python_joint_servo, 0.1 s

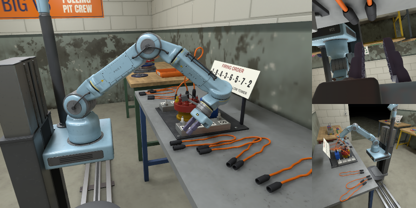R joints 19 49 -7 81 -50 112 -58, 477 -241 928, -71 -1 -70, 2 -100 0, 27. Torso joints 491. Base. Camera 196 -946 1297, 21 92 -33, 97 -23 -3
arm.servo_j([0.340, 0.851, -0.116, 1.418, -0.874, 1.951, -1.016])
arm.gripper.move(0.027)
torso.move(0.491)
base.move(0.000, 0.000, 0.000)

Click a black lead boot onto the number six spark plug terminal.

arm.servo_j([0.352, 0.849, -0.109, 1.481, -0.839, 1.851, -0.957])
